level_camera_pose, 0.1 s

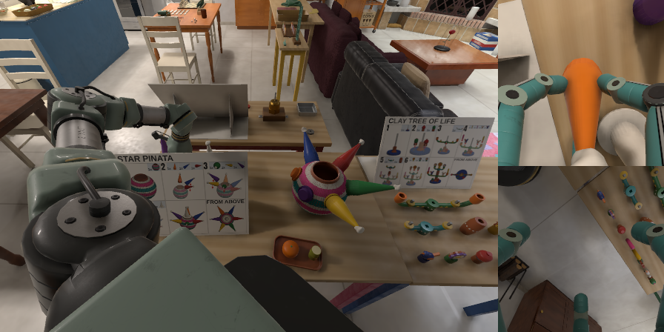R 536 258 195, 0 100 -1, 92 1 39, 110, tips 0 -63 147, 55 31 147, -54 31 147. L -286 616 588, -30 95 5, -32 -15 93, 34, tips 0 27 146, 20 -12 146, -21 -12 146. Base. Head 43 47. Camera 721, 0 73 68, 100 0 0
R634564299500600499592501539110t500500500i500500500m500500500 L429654397470595505468485593034t500500500i500500500m500500500 B500500500 E500500

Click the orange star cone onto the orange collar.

Rt500499500 L438646395489599499471498596019t500488495i483512491m516509493
